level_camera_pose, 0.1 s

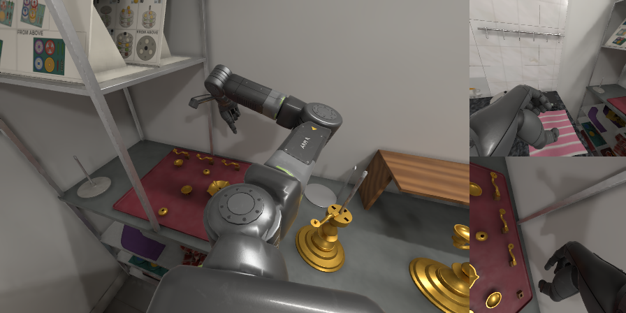R 1 336 633, 41 91 -9, -21 19 96, 11, tips 15 29 124, 15 65 125, 6 43 74, -10 41 66, -22 39 59. L -347 215 -359, 2 71 70, 95 20 -24, 40, tips 15 -20 124, 21 -74 125, 4 -74 125, -12 -75 122, -27 -77 109. Base. Head -82 37. Camera 580, 1 60 80, 100 -2 0
R500584408541591491479519596011t500500500i500500500m500500500r500500500l500500500 L413554160502571570595520476040t500500500i500500500m500500500r500500500l500500500 B500500500 E500500

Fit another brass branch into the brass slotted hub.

R503589413547587489495515599011m500501500l501500500 L413554160503571570595520476040l500499500
